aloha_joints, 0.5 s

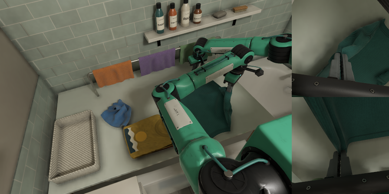R joints 84 8 -105 44 -96 64 -139, 828 -104 70, 27 -5 -96, 1 100 -5, 3. L joints 74 1 -79 88 73 -99 114, 514 -128 152, 0 0 -100, -50 87 0, 4. Torso joints 695. Base. Camera 32 381 820, 66 -10 -74, -28 -95 -13
[1.285, 0.016, -1.382, 1.544, 1.277, -1.735, 1.997, 0.03, 1.468, 0.140, -1.831, 0.774, -1.674, 1.121, -2.423, 0.03, 0.695, 0.000, 0.000, 0.000]

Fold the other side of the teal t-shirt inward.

[1.315, 0.124, -1.401, 1.648, 1.326, -1.719, 1.652, 0.00, 1.467, 0.065, -1.853, 0.707, -1.692, 1.156, -2.394, 0.02, 0.696, 0.000, 0.000, 0.000]
